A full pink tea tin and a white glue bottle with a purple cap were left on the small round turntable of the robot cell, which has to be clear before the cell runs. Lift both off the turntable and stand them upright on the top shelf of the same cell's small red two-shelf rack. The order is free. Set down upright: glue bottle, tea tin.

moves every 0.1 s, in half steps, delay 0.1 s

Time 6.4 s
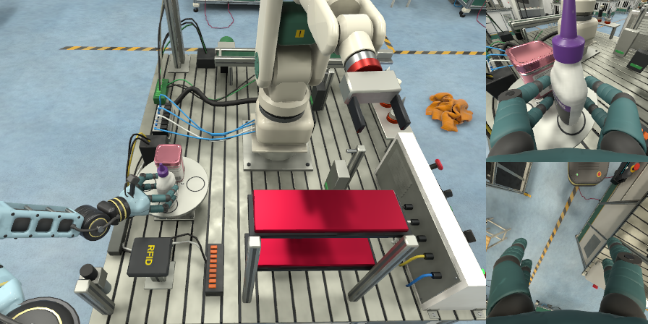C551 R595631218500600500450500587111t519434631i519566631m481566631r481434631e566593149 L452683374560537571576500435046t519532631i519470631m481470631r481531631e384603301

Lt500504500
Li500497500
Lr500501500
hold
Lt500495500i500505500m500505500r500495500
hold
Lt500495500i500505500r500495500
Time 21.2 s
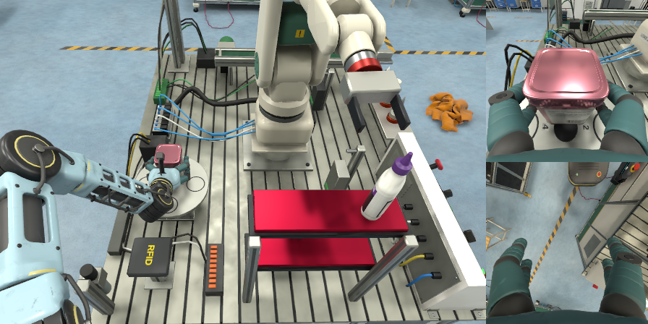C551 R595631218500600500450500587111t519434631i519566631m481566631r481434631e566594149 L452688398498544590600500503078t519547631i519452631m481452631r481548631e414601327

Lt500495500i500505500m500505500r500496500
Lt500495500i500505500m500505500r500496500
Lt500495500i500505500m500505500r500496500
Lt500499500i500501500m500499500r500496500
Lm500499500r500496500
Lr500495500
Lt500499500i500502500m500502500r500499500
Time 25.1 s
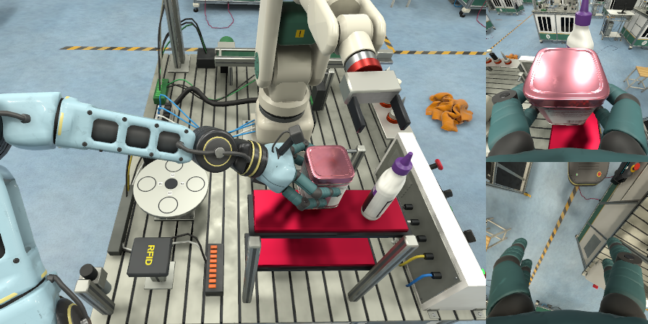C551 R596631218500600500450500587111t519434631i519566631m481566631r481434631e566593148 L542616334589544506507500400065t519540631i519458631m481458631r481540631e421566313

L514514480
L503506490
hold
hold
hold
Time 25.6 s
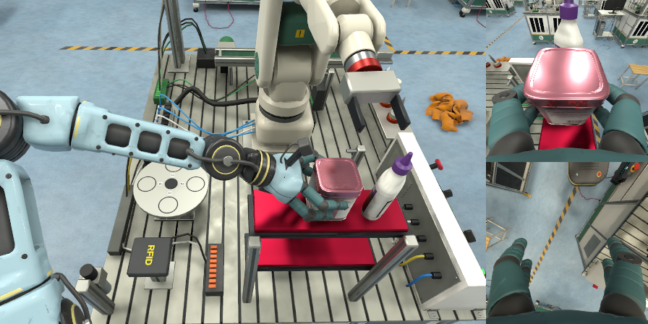C551 R595631217500600500450500587111t519434631i519566631m481566631r481434631e566593148 L544619331590544502502499400065t519540631i519458631m481458631r481540631e423569317

hold
L499500497
L497504496
L497508498
L497508498
L497510498
L497510496
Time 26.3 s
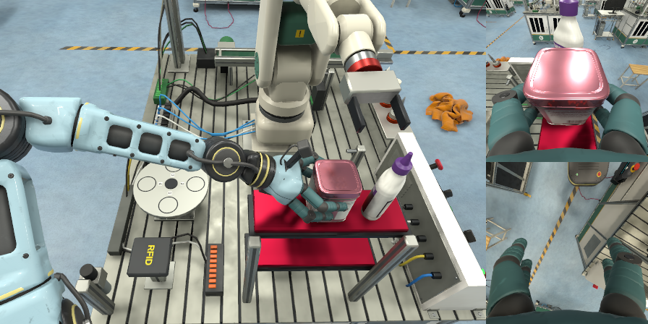C551 R595631217500600500450500587111t519434631i519566631m481566631r481434631e566593148 L544620331590544502502499400065t519540631i519458631m481458631r481540631e423570318

L497512496
L497512496
L497510498
L497496498
hold
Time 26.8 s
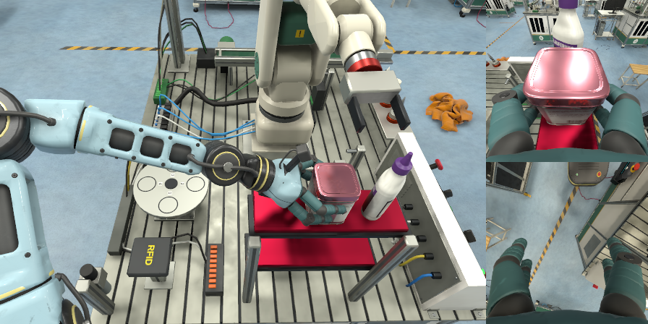C551 R595631217500600500450500587111t519434631i519566631m481566631r481434631e566593148 L544622330590543502502500400065t519540631i519458631m481458631r481540631e424571319

hold
L498498499
hold
hold
Lt500489499i500518498m500517498r500483498
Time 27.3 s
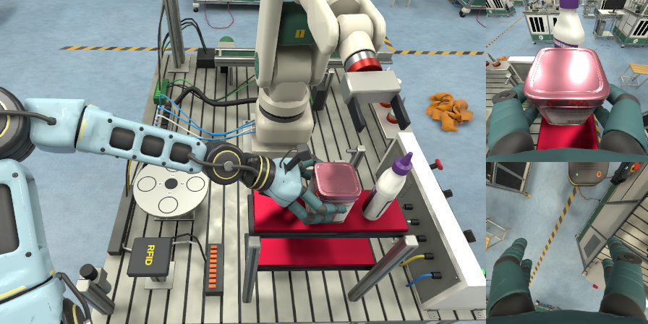C551 R595631218500600500450500587111t519434631i519566631m481566631r481434631e566593148 L544622331590544502502500400065t519540631i519458631m481458631r481540631e424571318

L497498498t500497500i500504500m500504500r500496500
Lt500502500i500498500m500498500r500502500
L494496499t500504500i500497500m500497500r500504500
Lt500507500i500494500m500494500r500507500
L490496497t500517500i500484500m500484500r500516500
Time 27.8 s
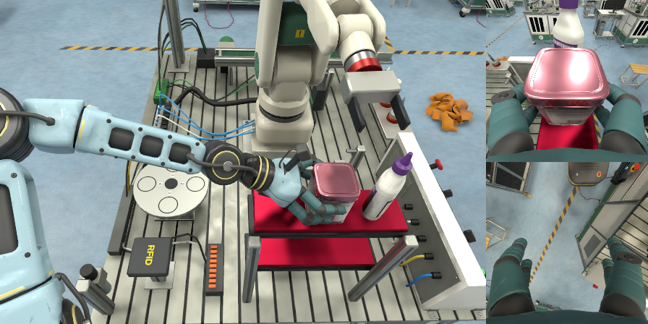C551 R595631217500600500450500587111t519434631i519566631m481566631r481434631e566593148 L544622331590544502502500400070t519543631i519456631m481456631r481542631e423571318

L479496497t500513500i500488500m500488500r500513500
L464492498t500508500m500492500
L444484501r500503499
L429476504
L420468508t500499500
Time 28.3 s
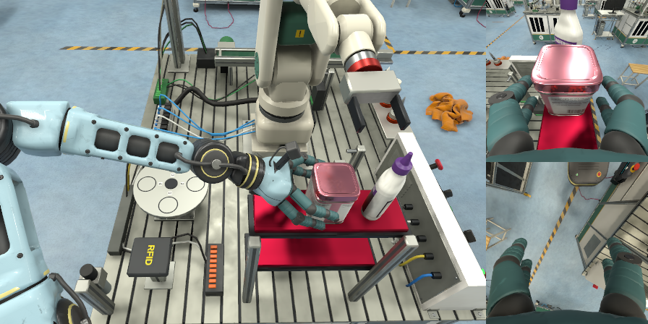C551 R596631217500600500450500587111t519434631i519566631m481566631r481434631e566593148 L539621331590543502502499400097t519557631i519444631m481443631r481556632e417571316

L421462513
L430462518
L443464520
L457468519
L469474515
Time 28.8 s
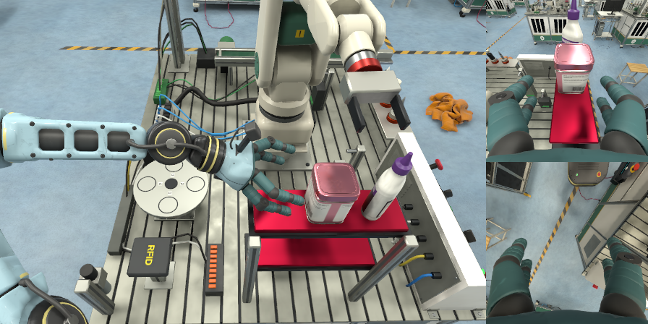C551 R595631217500600500450500587111t519434631i519566631m481566631r481434631e566593149 L523613334590543502502500400096t519556631i519443631m481443631r481556631e402575309

L480484507
hold
hold
hold
L498498499
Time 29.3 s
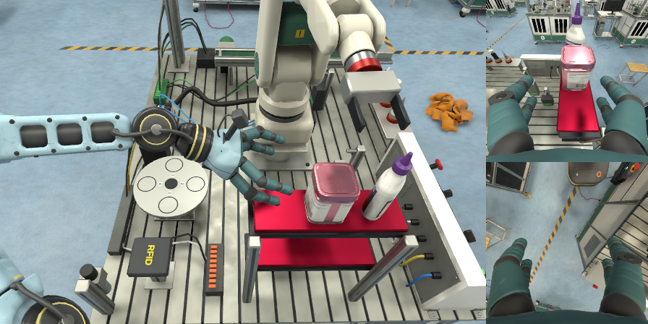C551 R595631217500600500450500587111t519434631i519566631m481566631r481434631e566593149 L519610336590544502502499400096t519556631i519443631m481443631r481556631e399576306

hold
hold
hold
hold
hold
hold
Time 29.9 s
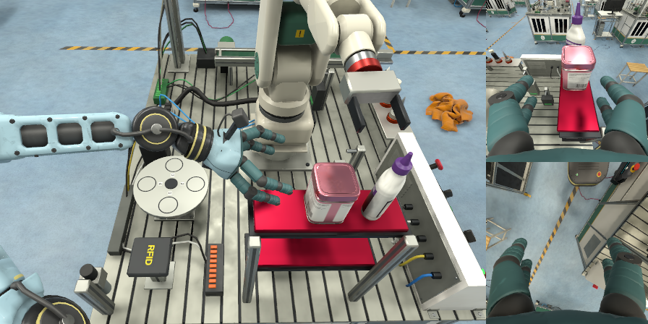C551 R595631217500600500450500587111t519434631i519566631m481566631r481434631e566593149 L519610336590544502502499400096t519556631i519443631m481443631r481556631e399576306

hold
hold
hold
hold
hold
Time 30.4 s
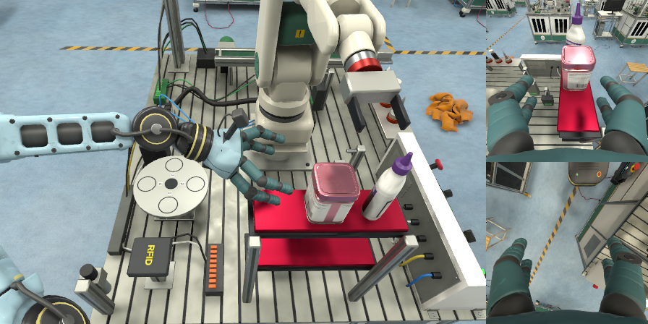C551 R595631217500600500450500587111t519434631i519566631m481566631r481434631e566593149 L519610336590544502502499400096t519556631i519443631m481443631r481556631e399576306

done
